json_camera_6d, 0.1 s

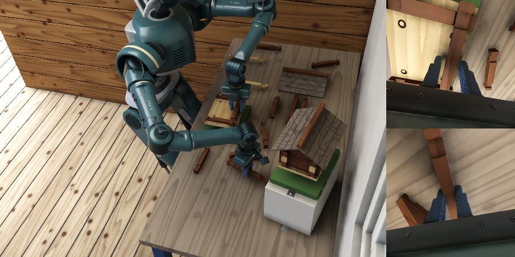R 205 161 1689, 8 70 71, -61 60 -52, 17. L 179 -85 1833, 8 70 71, 94 18 -29, 31. Base. Camera 1359, -8 -70 -71
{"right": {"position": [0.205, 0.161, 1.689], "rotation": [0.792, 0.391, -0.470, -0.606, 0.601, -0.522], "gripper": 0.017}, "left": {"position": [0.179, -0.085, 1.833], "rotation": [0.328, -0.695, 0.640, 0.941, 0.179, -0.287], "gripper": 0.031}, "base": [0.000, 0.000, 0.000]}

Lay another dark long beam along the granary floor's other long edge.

{"right": {"position": [0.199, 0.135, 1.674], "rotation": [0.868, 0.303, -0.393, -0.490, 0.649, -0.582], "gripper": 0.000}, "left": {"position": [0.184, -0.104, 1.816], "rotation": [0.328, -0.695, 0.640, 0.941, 0.179, -0.288], "gripper": 0.031}, "base": [0.000, 0.000, 0.000]}
